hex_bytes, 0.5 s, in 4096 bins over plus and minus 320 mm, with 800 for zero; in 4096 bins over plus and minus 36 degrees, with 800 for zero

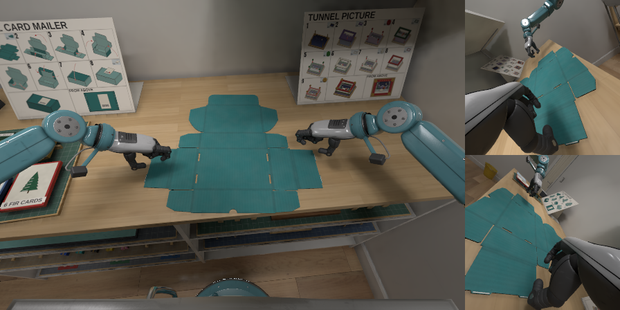R 235 484 370, -10 99 11, -89 -14 44, 23, tips 16 22 106, 16 75 107, 6 44 73. L -223 490 319, 11 99 4, -94 12 -32, 25, tips 16 -19 107, 16 -76 107, 6 -43 74. Base. Head 0 54. Camera 535, 0 81 58, 100 0 0

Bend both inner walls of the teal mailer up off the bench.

87A7378378498FA5B2BD08007FF7FD8027FE80280080680076388482B7E38258E6BF08028098048048097FF8007FE800800800800800800
